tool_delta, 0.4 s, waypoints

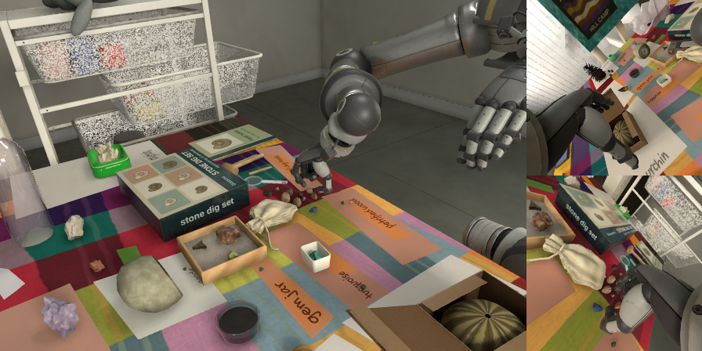R 63 426 728, 0 100 0, -71 0 70, 17, tips 14 19 90, 14 60 92, 5 37 62, -8 33 56, -18 33 50. L 276 241 488, 0 100 0, 87 0 50, 81, tips 13 10 103, 18 -89 104, 3 -90 105, -11 -90 102, -24 -88 86. Camera 475, -4 47 88, 100 9 0

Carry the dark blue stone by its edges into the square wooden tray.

R499500505500500500496t501504500i501496500m500500500r500500500l500500500 L500500499500500500500
